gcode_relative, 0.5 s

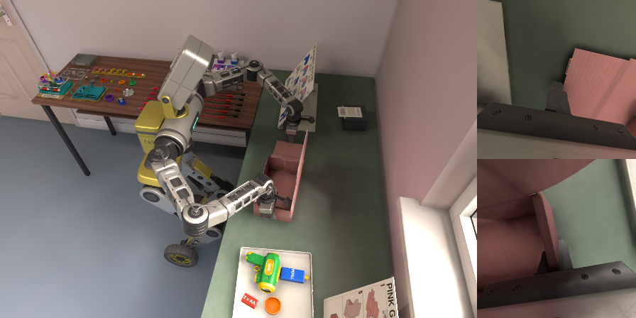R 474 -228 790, 22 0 -98, -7 -100 -2, 10. L 507 217 783, 0 2 -100, -7 -100 -2, 0. Base. Camera 529 -945 1942, -17 64 -75, 98 20 -5

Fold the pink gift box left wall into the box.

T1 G91 G1 X0.0 Y0.0 Z0.0 A0.0 B0.0 C0.0 S7.5
T2 G91 G1 X0.2 Y-8.6 Z-9.9 A0.2 B0.3 C-0.4 S0.0
